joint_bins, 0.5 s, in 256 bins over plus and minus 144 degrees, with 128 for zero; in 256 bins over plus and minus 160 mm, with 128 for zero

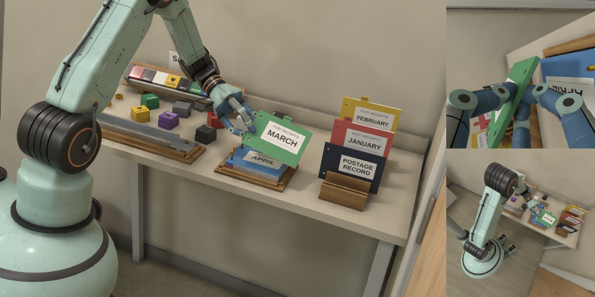R joints -16 30 104 -63 83 -3, 433 -94 117, -5 -91 -41, 52 32 -79, 0, tips 0 -12 146, 5 4 145, -5 4 144. Torso joints 190. Base. Camera -449 -803 698, 64 59 -49, 70 -71 7

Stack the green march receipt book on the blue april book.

125 138 121 129 140 107 49 128 128 128 128 128 128 128 128 128 128 128 128 128
